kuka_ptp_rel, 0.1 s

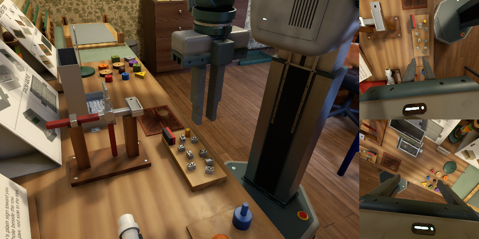R joints -11 121 18 118 -60 80 -147, 444 -444 347, 0 0 -100, 0 -100 0, 128. L joints 96 27 -95 115 -86 86 -17, 519 71 183, 0 0 -100, -97 24 0, 22. Torso joints 711. Base. Camera 843 357 452, -56 -62 -55, -75 66 3

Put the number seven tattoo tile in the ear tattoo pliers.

L: PTP_REL {A1 -0.39, A2 -0.72, A3 -0.31, A4 -0.25, A5 -0.45, A6 -0.31, A7 7.43}
